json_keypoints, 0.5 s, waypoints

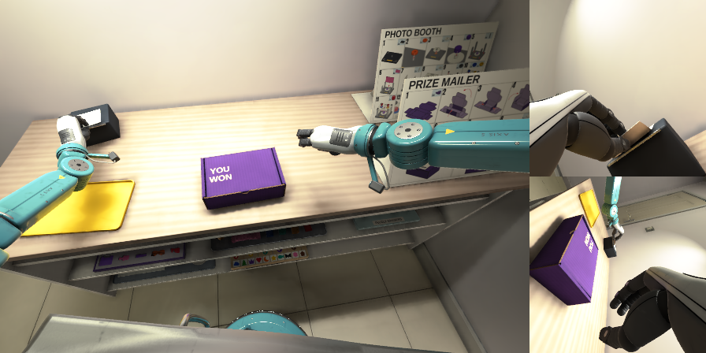R 557 -86 150, 60 20 -77, 6 95 29, 30, tips 15 25 125, 21 69 125, 4 69 125. L 634 612 92, 71 40 -57, -45 -36 -81, 0, tips 15 -43 124, 21 -53 125, 4 -54 125. Base. Head 5 54. Camera 153 6 563, 58 5 -81, 8 -100 0
{"right": {"points": [484.8, -109.2, 243.2, 555.4, -109.4, 143.0, 558.6, -62.0, 157.4], "thumb": [14.6, 24.8, 124.6], "index": [21.0, 69.3, 125.2], "middle": [4.3, 69.5, 125.5]}, "left": {"points": [548.6, 563.6, 160.8, 629.8, 607.9, 83.8, 638.9, 615.2, 100.1], "thumb": [15.2, -43.0, 123.8], "index": [21.2, -53.2, 124.7], "middle": [4.5, -54.4, 125.2]}, "base": [0.0, 0.0, 0.000], "head": [0.079, 0.948]}

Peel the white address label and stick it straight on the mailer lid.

{"right": {"points": [484.1, -109.6, 243.6, 554.7, -109.9, 143.4, 557.9, -62.4, 157.9], "thumb": [14.7, 24.4, 124.7], "index": [21.0, 69.5, 125.2], "middle": [4.3, 69.7, 125.5]}, "left": {"points": [520.9, 548.7, 227.4, 602.1, 593.0, 150.3, 611.1, 600.2, 166.6], "thumb": [16.2, -53.8, 119.3], "index": [20.1, -46.1, 121.5], "middle": [4.5, -50.1, 123.0]}, "base": [-0.1, 0.0, 0.000], "head": [0.078, 0.949]}
